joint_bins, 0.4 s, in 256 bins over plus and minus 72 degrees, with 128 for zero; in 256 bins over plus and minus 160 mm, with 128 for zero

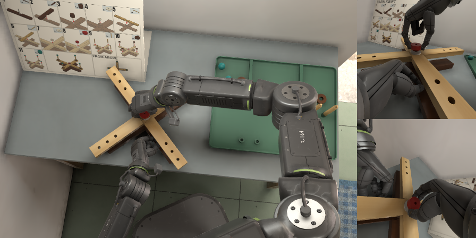R joints 52 35 -83 87 72 -38 -21, 486 -54 99, -1 0 -100, 37 93 0, 23, tips 12 22 104, 20 58 106, 5 58 105, -8 34 49, -18 33 44. L joints -1 13 -47 90 -20 -28 92, 403 -53 33, 15 -68 -71, -98 -20 0, 0, tips 15 -33 104, 14 -44 104, 6 -37 61, -8 -34 55, -18 -33 49. Torso joints 856. Base. Camera 186 -37 1130, 23 -10 -97, -40 -92 0

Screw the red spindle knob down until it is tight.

102 116 151 142 53 86 219 28 129 132 127 128 127 128 128 126 128 127 129 127 128 129 127 128 128 128 128 128 128 128 0 128 128 128 128 128 128 128 128 128 128 128 128 128 128 128 128 128 128 128
